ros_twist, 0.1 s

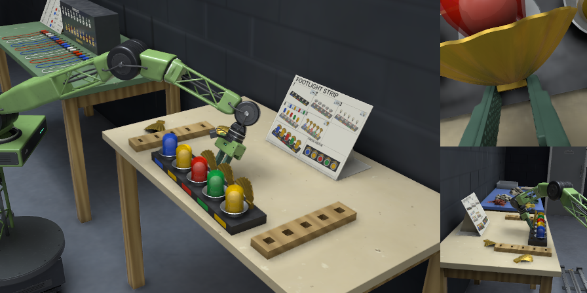R 964 -393 41, -46 -28 -84, -52 86 0, 29. Base. Camera 988 -2031 959, 0 90 -44, 100 1 0

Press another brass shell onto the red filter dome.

twist: {linear: {x: -0.013, y: -0.003, z: -0.020}, angular: {x: 0.00, y: 0.00, z: 0.00}}
gripper: {position: 0.001}
cmd_vel: {linear: {x: 0.000, y: 0.000}, angular: {z: 0.00}}
